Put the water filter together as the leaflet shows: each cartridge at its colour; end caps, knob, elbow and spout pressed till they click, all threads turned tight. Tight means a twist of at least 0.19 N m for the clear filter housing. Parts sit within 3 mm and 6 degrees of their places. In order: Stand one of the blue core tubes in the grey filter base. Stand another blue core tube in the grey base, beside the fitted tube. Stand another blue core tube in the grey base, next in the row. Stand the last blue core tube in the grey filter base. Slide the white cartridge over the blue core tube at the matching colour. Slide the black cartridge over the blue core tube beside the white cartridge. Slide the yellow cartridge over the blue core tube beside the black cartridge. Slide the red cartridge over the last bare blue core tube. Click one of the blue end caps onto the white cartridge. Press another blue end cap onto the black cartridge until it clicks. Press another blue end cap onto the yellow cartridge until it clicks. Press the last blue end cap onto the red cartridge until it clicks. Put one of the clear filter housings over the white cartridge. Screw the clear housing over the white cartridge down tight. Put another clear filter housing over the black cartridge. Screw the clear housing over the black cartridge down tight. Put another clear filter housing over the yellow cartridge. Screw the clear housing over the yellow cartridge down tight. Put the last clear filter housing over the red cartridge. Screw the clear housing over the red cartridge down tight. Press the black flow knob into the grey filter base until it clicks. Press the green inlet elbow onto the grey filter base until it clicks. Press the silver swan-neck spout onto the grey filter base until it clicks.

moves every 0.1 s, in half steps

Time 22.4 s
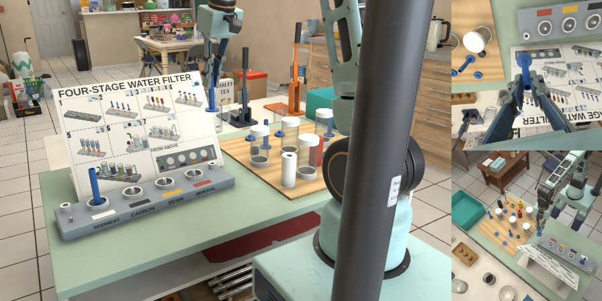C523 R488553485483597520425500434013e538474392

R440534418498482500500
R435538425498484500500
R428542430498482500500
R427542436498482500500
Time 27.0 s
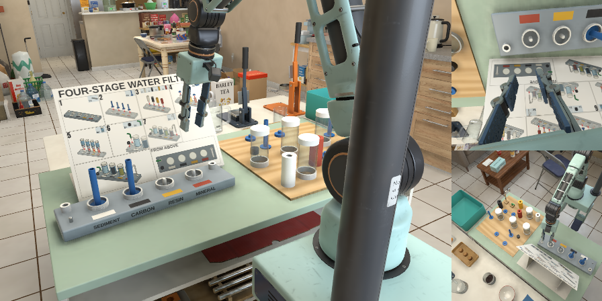C523 R479577481482597518425499434038e533477398

R578502571500520498500
R576502570502520500503
R574502568502520500500e500510526
R576504568502520498500
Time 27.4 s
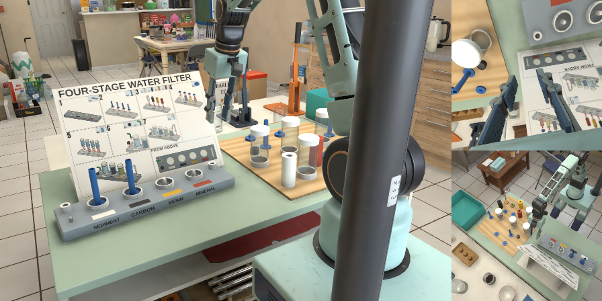C523 R496577497486597521416499446041e534479405

R574506568500520498500
R576508568500522500500
R576508570502522500500
R574510568502520500500
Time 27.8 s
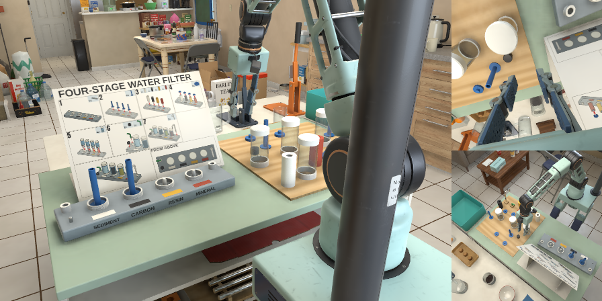C523 R512579512489597523408499460041e535483414

R573514566502518498500
R569518563502518498500
R564520558502518500500
R544522541502512500500
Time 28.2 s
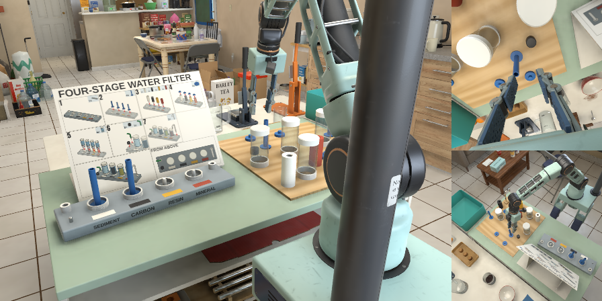C523 R526582525493597524404500472041e537490425

R529522525502508500500
R512512512
R504504503
hold
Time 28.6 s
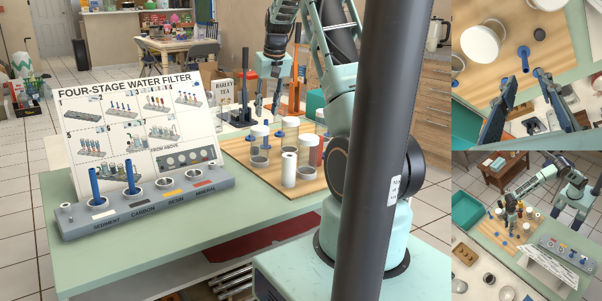C523 R532586529494597525403500476041e538492428

hold
R500520498
R498538498500500498500
R498546498
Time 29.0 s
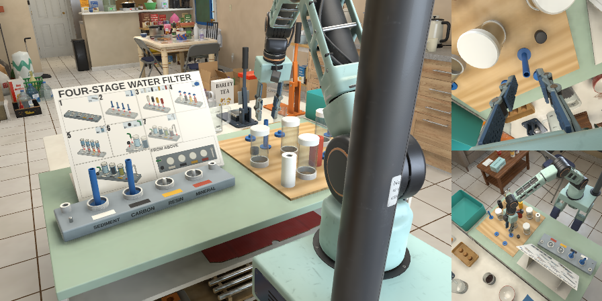C523 R531590529494597525403500476041e538493429

R498542498
R500536500
R500524500
R500512500
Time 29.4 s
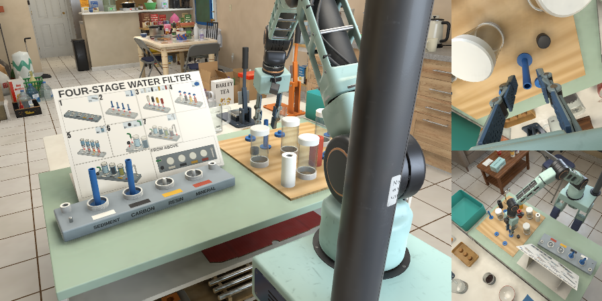C523 R531597529494597525403501476041e537495431

hold
R500500500
R500500500500500500466
hold
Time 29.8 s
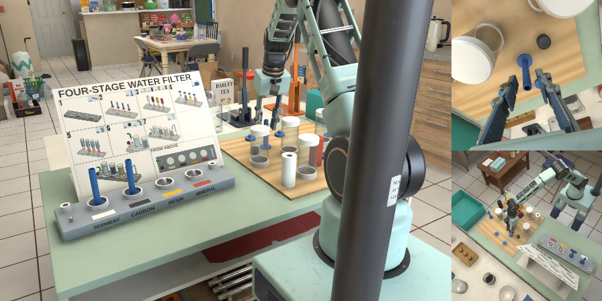C523 R531598529494597525403501476038e537495431

hold
hold
hold
hold
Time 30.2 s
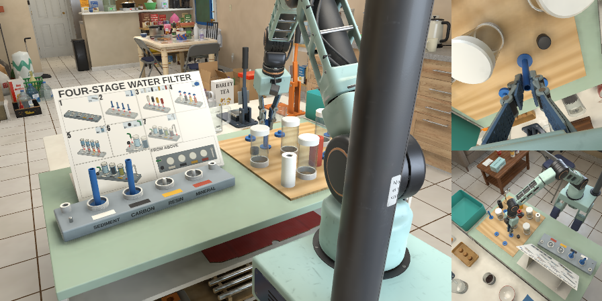C523 R531598529494597525403501476013e537495431

hold
hold
R497478495
R488454488500498500500
R468442469500492500500
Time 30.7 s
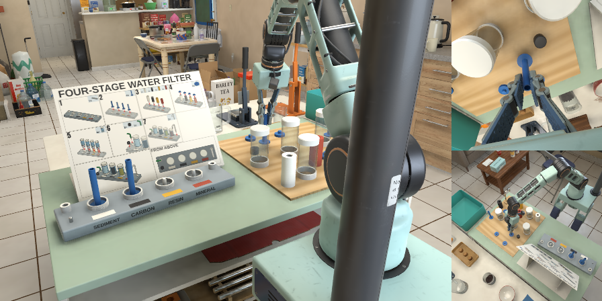C523 R530591527494597525403501475013e537493428

R447446449500486500500
R435456435498482500500
R430466430498482500500
R430476430498482500500
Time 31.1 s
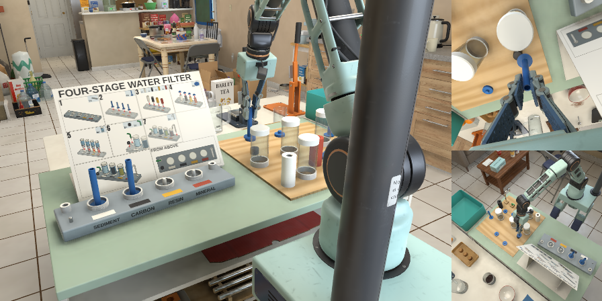C523 R515583513491596525407501463013e536484416

R428480430498480500500
R428484430498480500500
R428486430498482500500
R426488428500482500500
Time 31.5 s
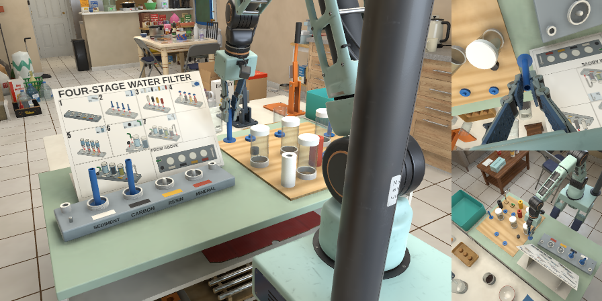C523 R501579499488597523413501451013e534479405

R426492428500480500500
R428494430498480500500
R426496430498480500500
R426498428498480500500
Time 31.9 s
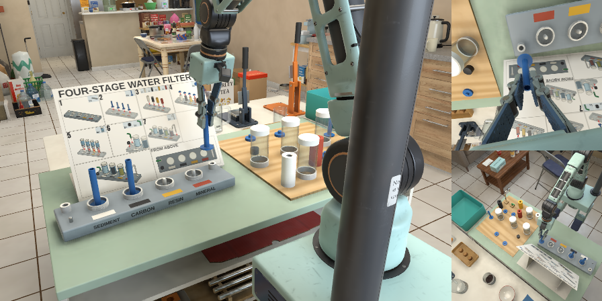C523 R483578481485597521422501437013e534476397

R426500428498480502500
R428504430500482502500
R430508430500482500500
R433512435500482500500
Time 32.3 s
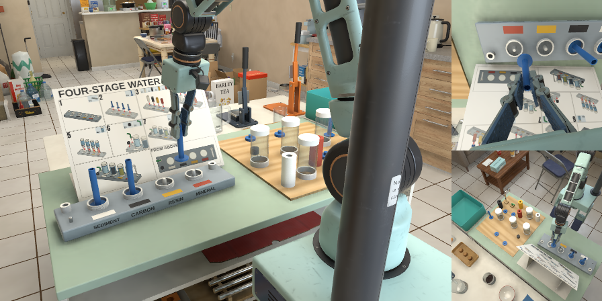C523 R467579466482597519432501427013e532475393

R438518440498484502500
R456522457498488502500
R474522474500492500500
R488512488
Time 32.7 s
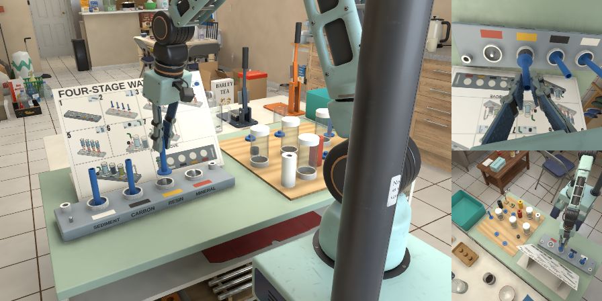C523 R459583458481597517438501422013e529475392

hold
hold
hold
R500512500
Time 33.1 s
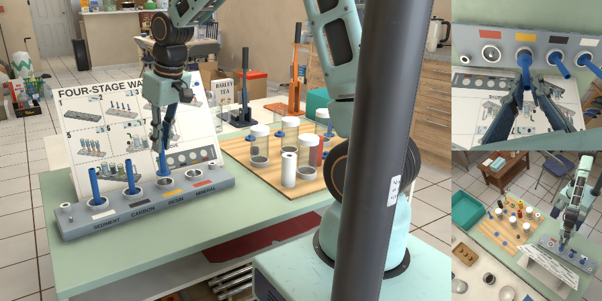C523 R458583457480597516438501421013e529475392

R500524500
R500526500500500502500
R500520500
R500518500
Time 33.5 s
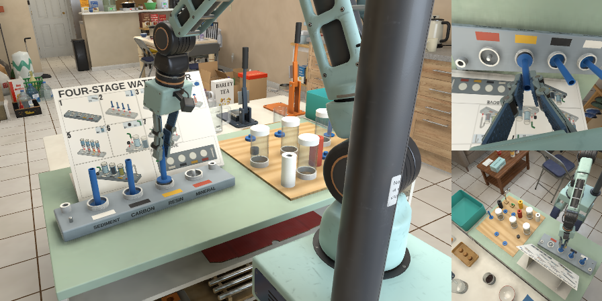C523 R458589457480597516438500421013e528476394

R500520500
R500520500
R500516500
R500510500
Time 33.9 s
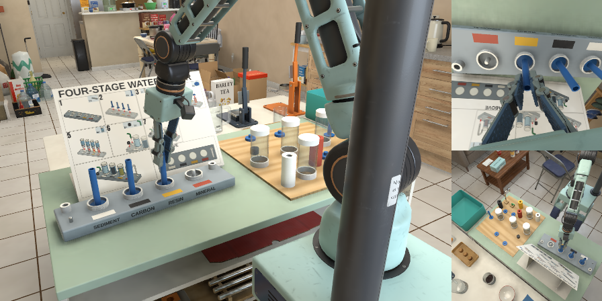C523 R458592457480597516438500421013e526477395

hold
hold
R500502500500500498521
hold
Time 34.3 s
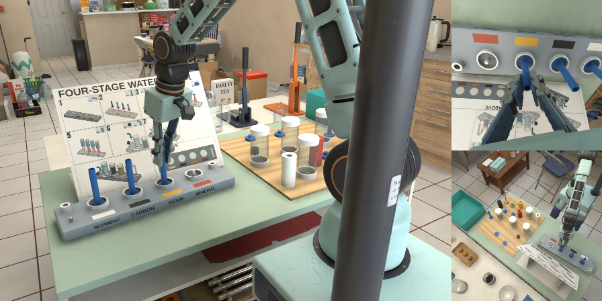C523 R458593457480597517438501421017e526477395

hold
hold
hold
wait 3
R500476500
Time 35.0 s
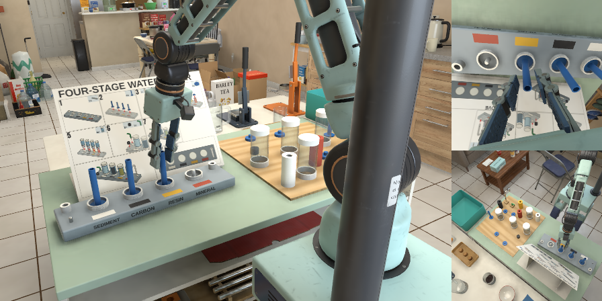C523 R458593457480597517438501421034e526477395

R505450505
R531442521500506500500
R556448541498514500500
R575462554498516500500
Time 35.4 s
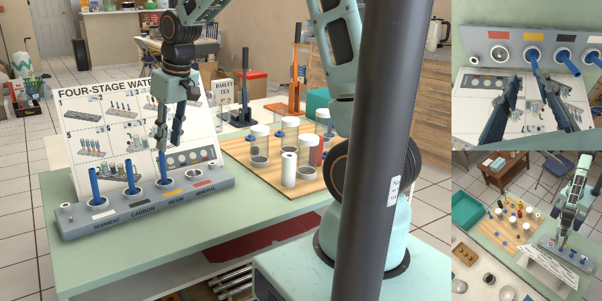C523 R463583460481597517436501423034e531475392

R584476559500518500500
R584484559500518500500
R588486562500520500500
R585490564500520500500
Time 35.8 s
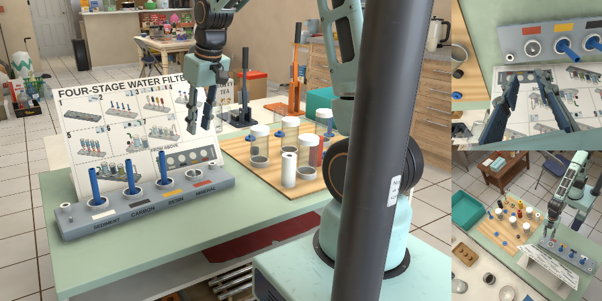C523 R483577475483597520424500435034e537474392

R585492564500518500503
R588494562500520498500
R588494562500520498500
R588494562502520500500
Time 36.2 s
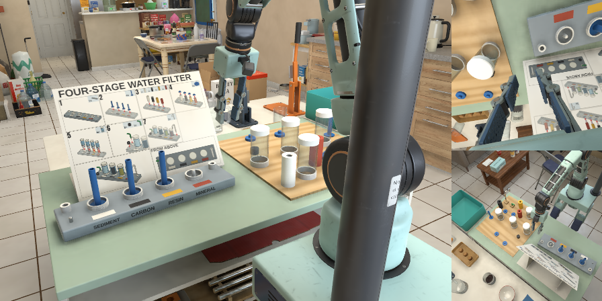C523 R503575489486597522416500446037e539475397

R588496562500520500500
R588496562500518498500
R585498564502518498500
R588498562502520500503
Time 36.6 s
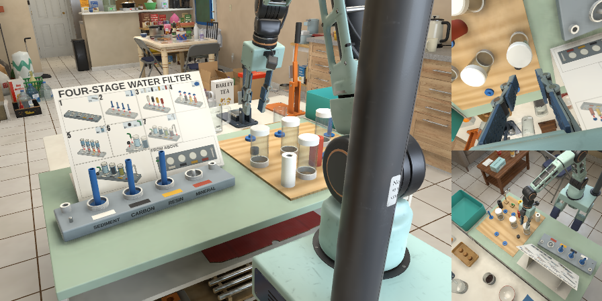C523 R522574503490597523409500459037e541477404

R586498562500520500500
R586500562500520500500
R586502562502520500500e505526547
R588504562502520498500e507528550
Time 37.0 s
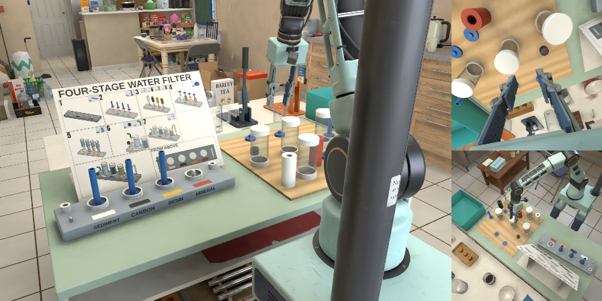C523 R541574517493597524403499474040e543483415

R586504562502518498500
R589506564500518500500
R586506562500520500500
R586508562502520498500
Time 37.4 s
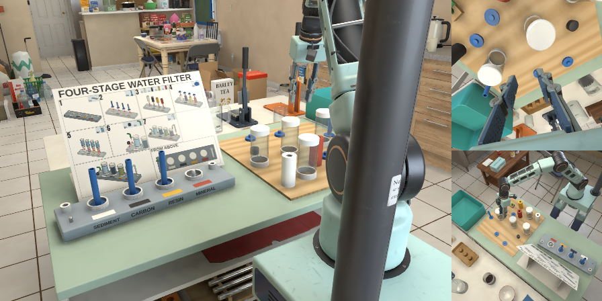C523 R560575531497597524401500488040e547491428

R586510562502520498500
R586516562502518500500
R586520562502518500500
R580524557502518500500
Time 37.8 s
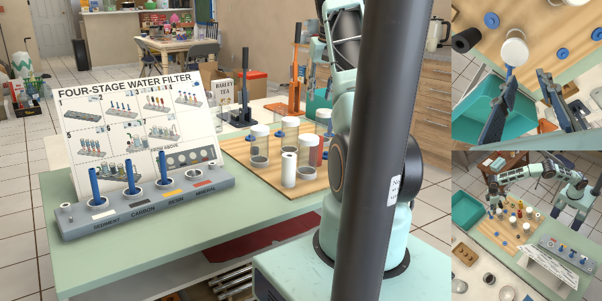C523 R579579544500597525400500502040e556506442

R569528549502516498500
R549530536502510498500
R529530523502506500500
R511518510
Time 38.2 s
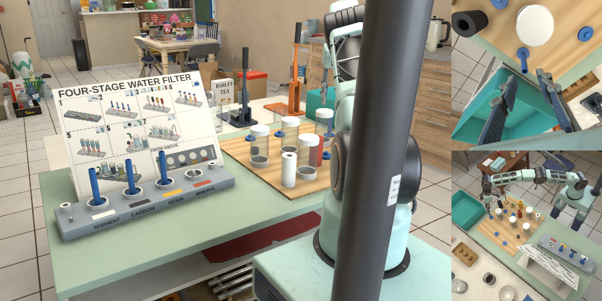C523 R590585552502597525401500511040e564521450

hold
R500498500502500498500
R500498500
hold
